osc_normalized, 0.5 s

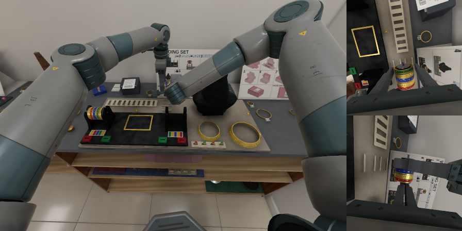R 741 -90 149, 87 -12 -47, 47 -6 88, 4. L 755 -20 141, 0 0 -100, 99 -13 0, 75. Base. Head -6 46. Camera 138 -9 548, 69 -8 -72, -11 -99 0

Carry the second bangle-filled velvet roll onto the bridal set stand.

[0.000, -0.002, 0.000, 0.000, 0.000, 0.000, 0.99, -0.010, -0.083, -0.008, 0.000, 0.000, 0.000, -0.17, 0.000, 0.000, 0.000, 0.000, 0.000]
